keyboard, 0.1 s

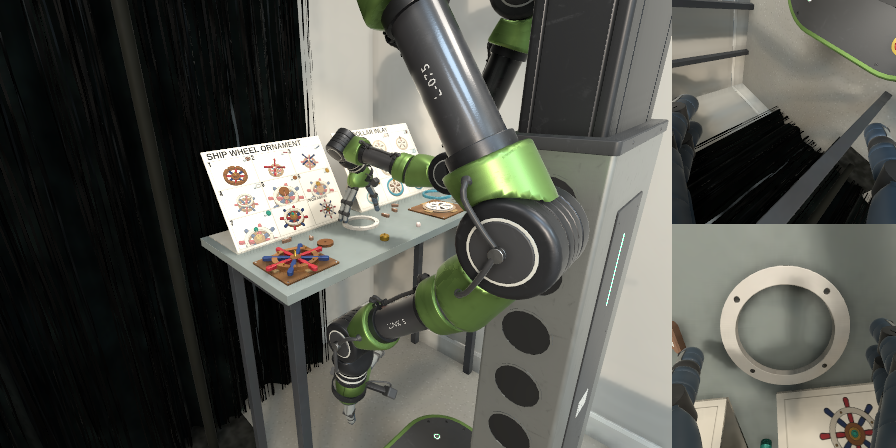R 65 385 1133, -1 100 0, -78 0 -63, 126, tips 0 -75 146, 12 74 147, -12 74 147. L 37 607 632, 22 72 66, -41 68 -61, 126, tips 0 75 145, 12 -74 147, -12 -74 147. Base. Camera 1225, -1 35 94, 100 4 0

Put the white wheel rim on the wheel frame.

R> a1 f4
